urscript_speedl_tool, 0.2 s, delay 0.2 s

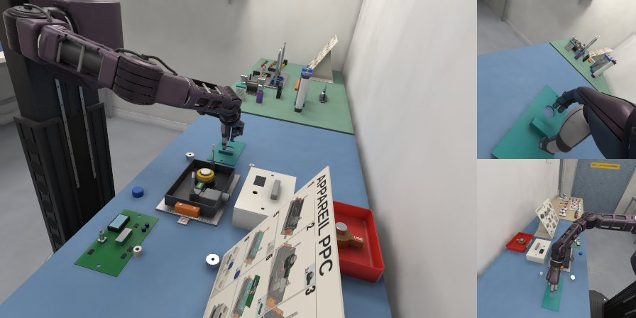R 13 451 873, 1 100 0, 26 0 97, 53, tips 13 7 104, 20 72 105, 6 72 105, -8 34 55, -18 33 50. Base. Camera 1358, 6 50 86, 99 -11 0

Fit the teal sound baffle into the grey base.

speedl(in_tool([0.001, -0.002, 0.055, 0.00, 0.01, 0.00]), a=5)
rq_move(138)
set_thumb([0.000, 0.015, 0.000])
set_index([0.000, -0.023, 0.000])
set_middle([0.000, -0.023, 0.000])
set_ring([0.000, 0.000, 0.000])
set_little([0.000, 0.000, 0.000])
set_base([0.000, 0.000, 0.00])
